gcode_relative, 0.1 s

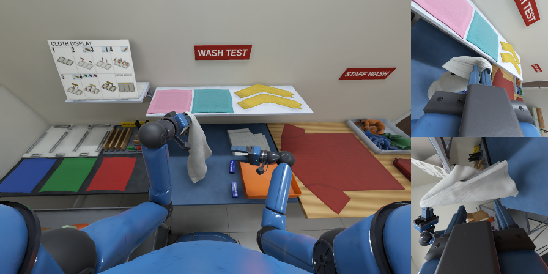R 494 -150 1096, 34 89 -31, -11 -29 -95, 66. L 542 80 1290, 82 -30 -48, 2 -83 56, 7. Base. Head 0 50. Camera 108 0 1688, 64 0 -77, 0 -100 0

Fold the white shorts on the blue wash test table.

T2 G91 G1 X0.1 Y-0.8 Z0.6 A-3.6 B1.4 C1.0 S5.6
